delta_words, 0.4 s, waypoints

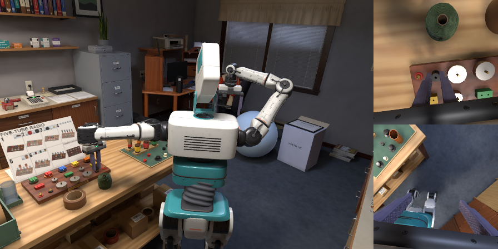R 268 478 1415, 0 100 0, 100 0 -5, 128. L -501 827 1293, 0 100 0, -62 0 -79, 22. Base. Camera 884, 2 37 93, 100 -5 0

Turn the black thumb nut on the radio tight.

R right 0 L up 1 cw 48 close 5 B500500500
